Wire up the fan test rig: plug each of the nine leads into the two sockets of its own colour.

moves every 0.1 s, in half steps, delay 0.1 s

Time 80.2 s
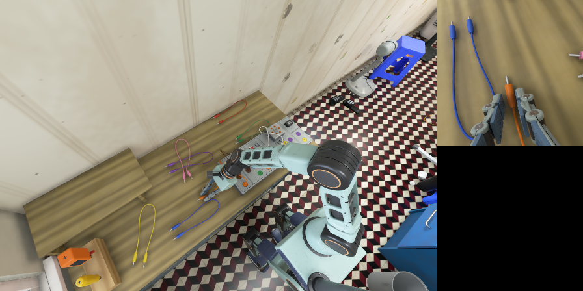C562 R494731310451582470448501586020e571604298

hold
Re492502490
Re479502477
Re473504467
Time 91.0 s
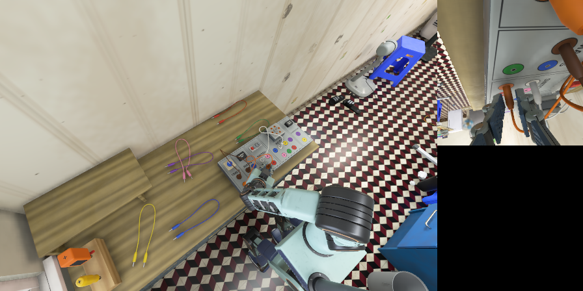C562 R568720343545558568417500555020e567600270

Re489506476
Re481512457
Re481514453
Re483516452
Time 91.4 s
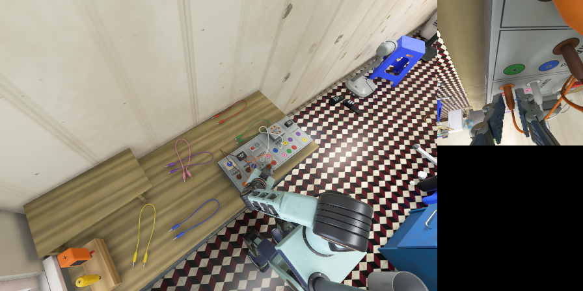C562 R568720343545558568417500555020e565601265

Re483518452
R500500498e481520451
Re481522451
Re481526451
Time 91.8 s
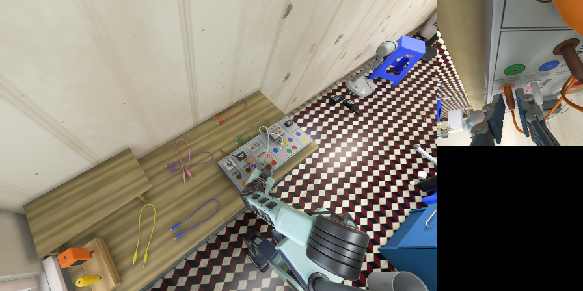C562 R568720342545558568417500555020e561604255

Re481528451
Re481530451
Re483532452
Re485532454
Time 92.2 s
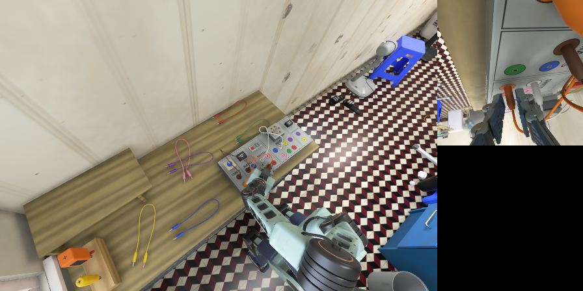C562 R568720342545558568417500555020e557610243

Re485534458
Re485534460
Re485536460
Re487536462
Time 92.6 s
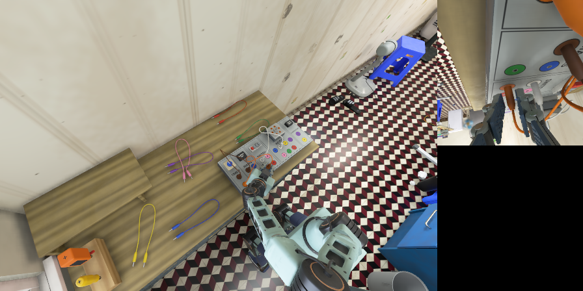C562 R568720343545558568417500555020e553618234

R500500498e489536466
Re489536466
Re489538468
Re489538470
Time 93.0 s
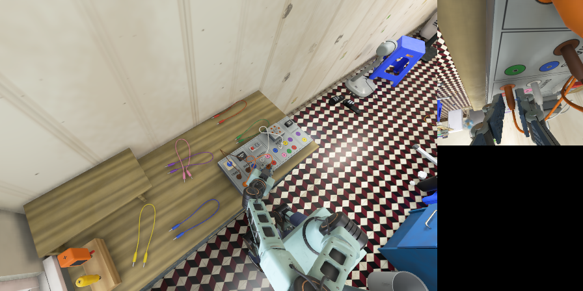C562 R568720342545558568417500555020e551626226

Re489538472
Re491538474
Re491540474
Re491544474
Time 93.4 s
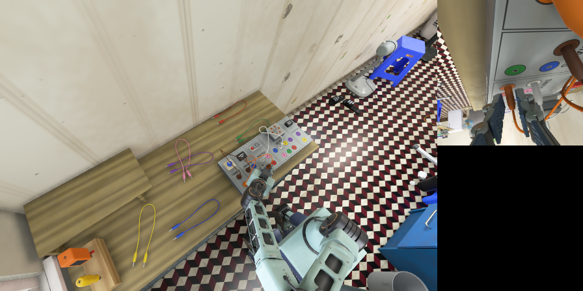C562 R568720342545558568417500555020e549634220

R496492494e499534472
R483468478e523506465
R469440465494500504500e549464467
R461418459480502517500e570410496
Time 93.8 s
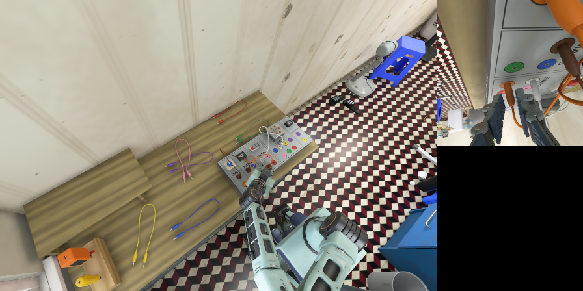C562 R567717341545558568417500555020e550640214

R457408463469506527500
R457412471459508533500
R455426477453508537500
R447446475451508537500e555410588
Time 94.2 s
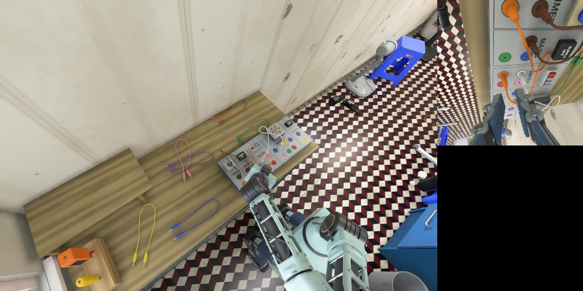C562 R557698332534579552418497558020e567616219

R437460470449508537500e520448575
R423472462449508539500e498468570
R411480456455510535500e508468572
R400488447471510523500e505482546
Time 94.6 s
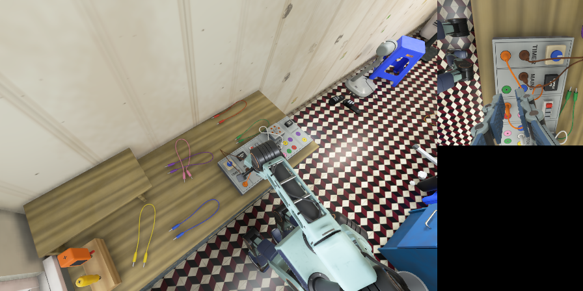C562 R543688325509598516423497563020e574602235

R394494441484510514500
R390498437488510512500
R392504439485512518500
R394510439473512535500
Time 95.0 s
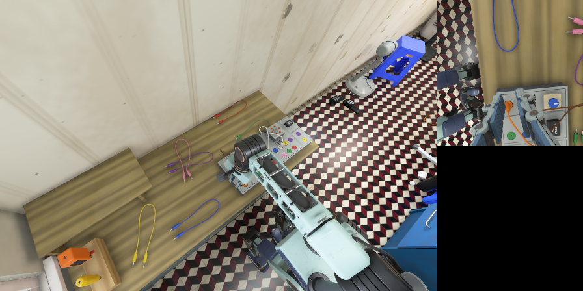C562 R520686312497600500428498569020e572602240

R398520441465510547500e513480542
R409532449461510551500e507482552
R417548454459510551500e492490558
R431566462461508549500e466506559
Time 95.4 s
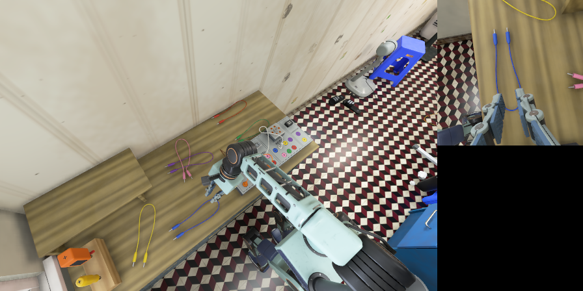C562 R498691298467592477435495575020e572599247

R443580470465508543500e436530556
R451594473467508537500e411554551
R459594479473508531500e405568547
R470582487483506520500e421566534
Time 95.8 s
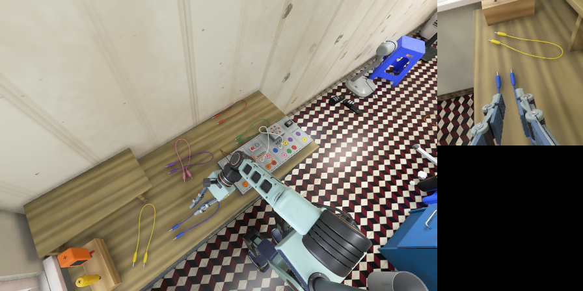C562 R485708290440568457440498580020e558606259

R482560491490504510500
R494530494
hold
hold
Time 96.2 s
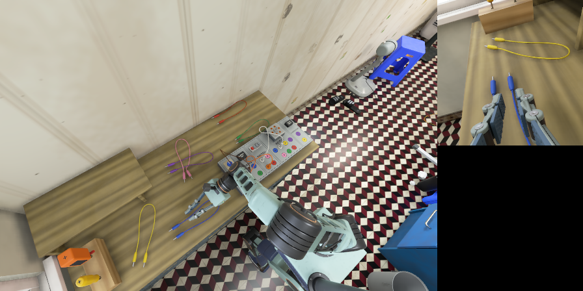C562 R480721288432557453443500582020e546616264

hold
R482512487500502500500
R461524475
R451530469500502500500
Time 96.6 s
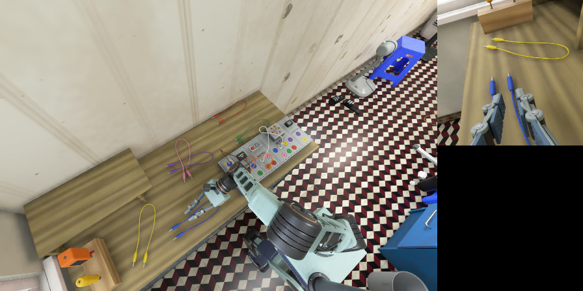C562 R479722287432557453443500582020e546617263

R455528471e479526479
R463528473500502500500
R469530479
R480526487
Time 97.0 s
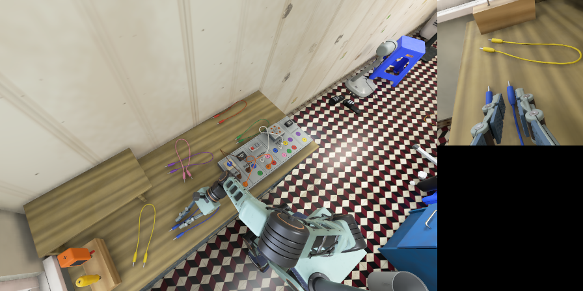C562 R470727281432557454444500583020e541622260

R490520494
R496510498
R498508498
hold
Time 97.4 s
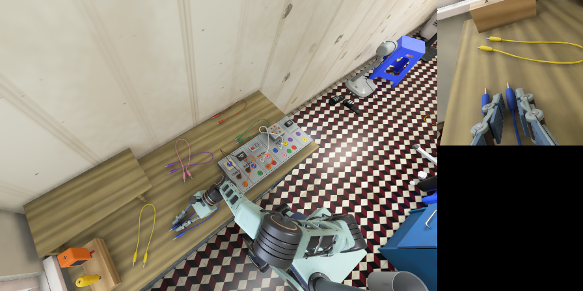C562 R466732279431556454444500583020e539625259

hold
R498508498502502500480
R498506498
R496506500
hold
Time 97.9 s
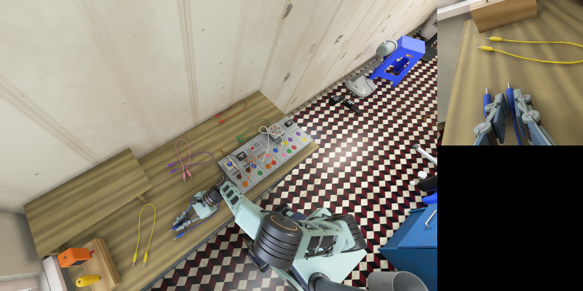C562 R466732278431556454445500583012e539625259

hold
hold
R504488508504498498500
R512458516506492496500e524470497
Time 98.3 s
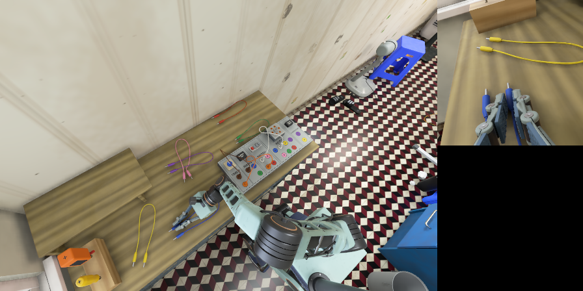C562 R466732278431556454445500583011e539625259

R529428527510480494500e534458503
R545418543518466489500e536456515
R558416556522456487500e529464525
R562416562520452487500e521476531
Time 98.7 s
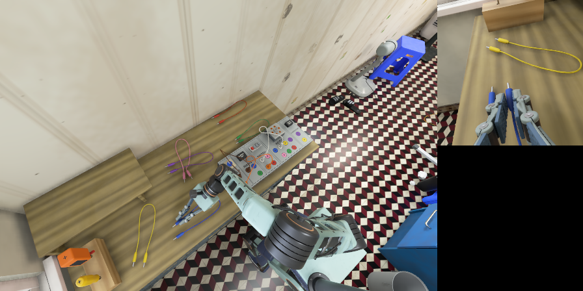C562 R472719284441564450433495574011e546617260

R564416562518448489500e513484538
R566416562516446492500e509490542
R566416562514448498500e509492544
R566416562512448502500e511494546
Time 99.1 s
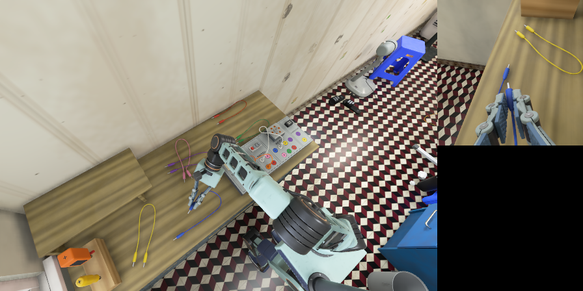C562 R485700297466575443410492543011e550612267

R566418560512450506500e513492544
R568418560512450508500e529478549
R568420560512450514500e544470553
R572422566515452518500e553468551
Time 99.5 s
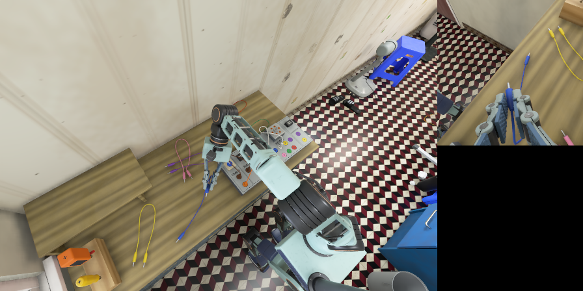C562 R499682311485580442401486505011e554609277

R572434566515454522500
R574444572519454525500
R576460580521456529500
R578478584523456531500
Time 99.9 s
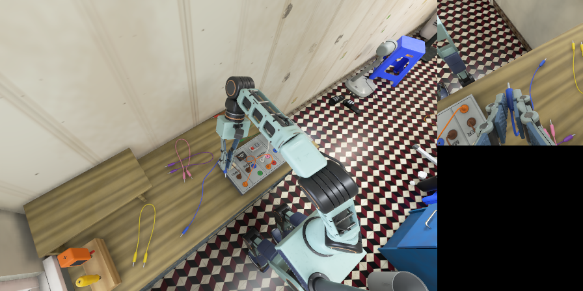C562 R515667326491585448410471468011e565603286

R578500578527458533500
R580524566531460535500e558470490
R579546546533464535500
R575566526537464535500
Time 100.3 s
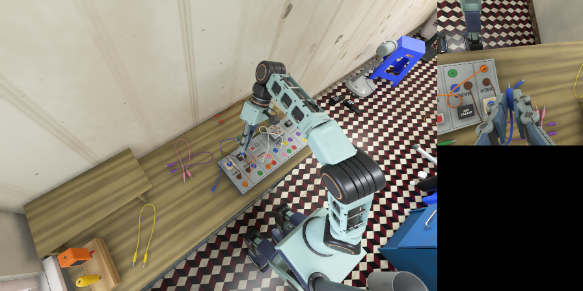C562 R530665342484590459431460440011e577597288

R572578512541462535500
R568582502543464535500
R562582500543466533500
R560584500545468533500
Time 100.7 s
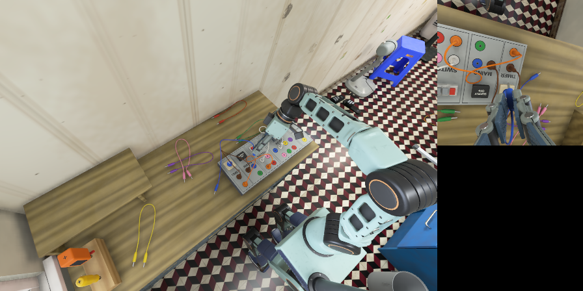C562 R546680347466592478462465414011e597590280

R546586501543472529500
R530592497539476523500
R512588500530482513500
R494570502516490506500
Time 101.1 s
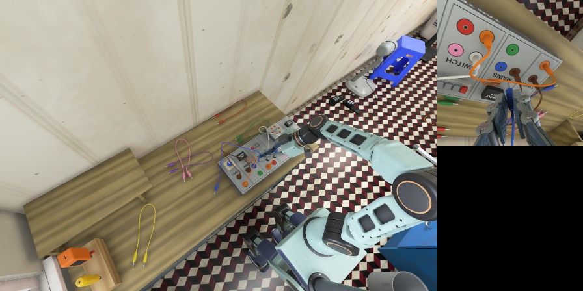C562 R558699347447585497489489401011e605589279

R486546502
R490518500502500500500
R498502498502500500500
hold
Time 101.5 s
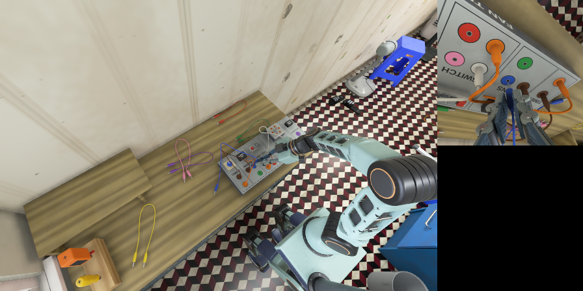C562 R557713347443582503495499400011e597591285

hold
R498502502
R496504502
R494506502
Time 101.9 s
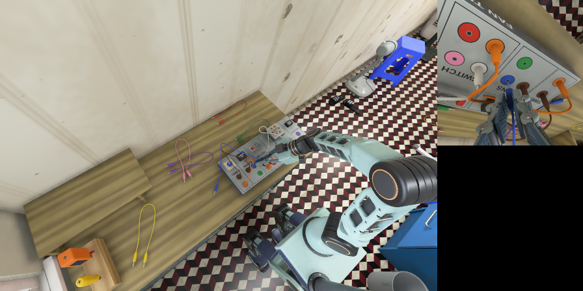C562 R557712347443582503495500400011e597590285

R496508500e484504504
R498510500
R500510500
R500508500
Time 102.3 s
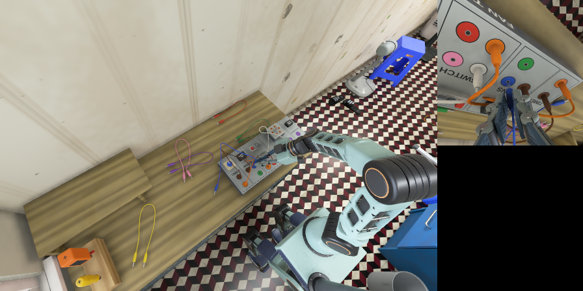C562 R556714347443582503495500400011e594591286

R500510500
R500512500
R500510500
R500512500
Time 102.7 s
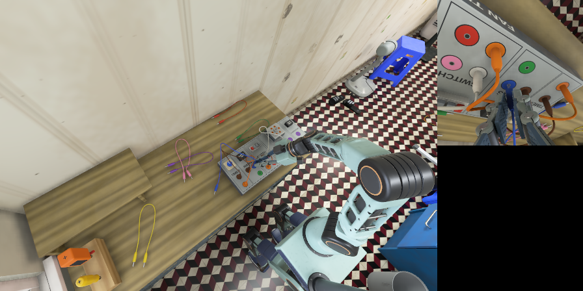C562 R556716347443582503495500400011e592592288

R500512500
R500512500
R500514500
R500518500
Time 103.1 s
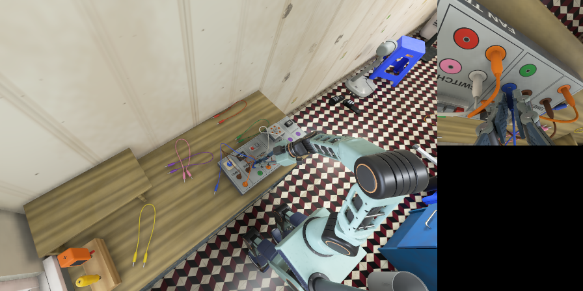C562 R556718347443582503495500400011e591593289

R500518500
R500500502500500500500
R498500502500500498500
hold
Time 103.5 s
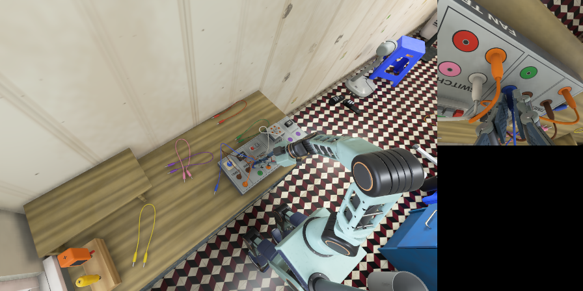C562 R556719347442581503495500400011e590593290

hold
hold
hold
R500502502500500500510
R500502502500500498509
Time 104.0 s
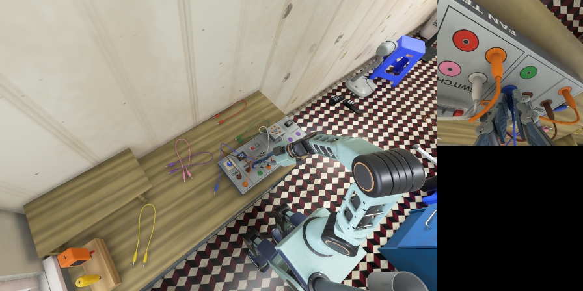C562 R556719347443582502495500400011e590593290

hold
hold
hold
hold
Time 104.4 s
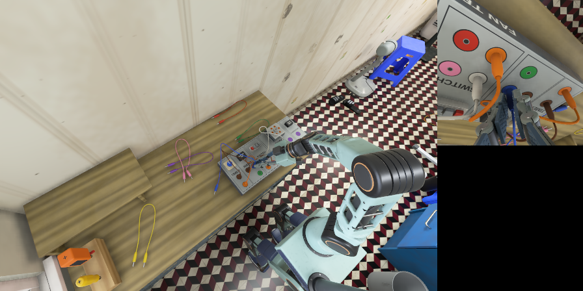C562 R556719347443582502496500400011e590593290

hold
hold
hold
R508480498500502500500
R520452497498504498500
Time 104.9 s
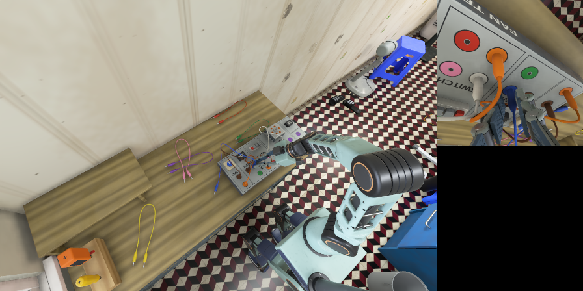C562 R556719347443582503495500400020e590593290

R522430495494508492500
R512422496487516482500
R502422498483524474500
R490434500483526470500
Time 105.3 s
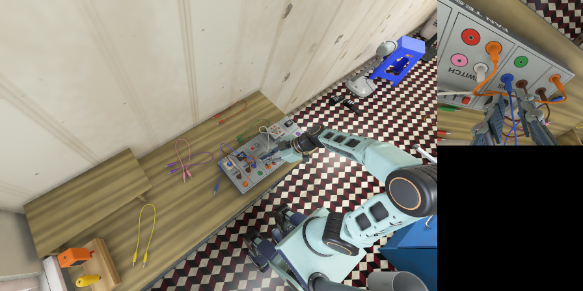C562 R560705346449586502488496401020e606588278

R476442499485526466500
R458450495485530460500
R438458492487536456500
R416472488487542460500
